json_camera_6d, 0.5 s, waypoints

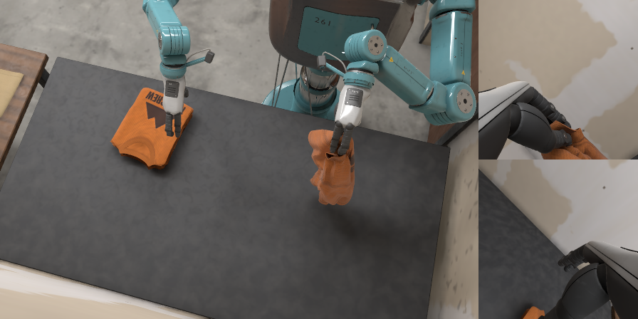R -159 -124 1316, 2 31 95, -20 93 -30, 96, tips 15 -12 123, 21 106 124, 4 106 125. L 215 -28 1075, -11 79 60, 18 -58 79, 0, tips 13 -36 125, 22 -50 126, 4 -50 127. Base. Camera 1528, -2 -31 -95
{"right": {"position": [-0.159, -0.124, 1.316], "rotation": [0.979, 0.189, -0.082, -0.205, 0.932, -0.299], "gripper": 0.096, "thumb": [0.015, -0.012, 0.123], "index": [0.021, 0.106, 0.124], "middle": [0.004, 0.106, 0.125]}, "left": {"position": [0.215, -0.028, 1.075], "rotation": [-0.978, -0.193, 0.075, 0.176, -0.583, 0.793], "gripper": 0.000, "thumb": [0.013, -0.036, 0.125], "index": [0.022, -0.050, 0.126], "middle": [0.004, -0.050, 0.127]}, "base": [0.000, 0.000, 0.000]}

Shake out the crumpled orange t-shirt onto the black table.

{"right": {"position": [-0.159, -0.124, 1.316], "rotation": [0.979, 0.189, -0.079, -0.205, 0.931, -0.301], "gripper": 0.096, "thumb": [0.015, -0.012, 0.123], "index": [0.021, 0.106, 0.124], "middle": [0.004, 0.106, 0.125]}, "left": {"position": [0.215, -0.028, 1.074], "rotation": [-0.978, -0.192, 0.075, 0.176, -0.583, 0.793], "gripper": 0.000, "thumb": [0.020, -0.078, 0.103], "index": [0.018, -0.025, 0.112], "middle": [0.005, -0.034, 0.118]}, "base": [0.000, 0.000, 0.000]}
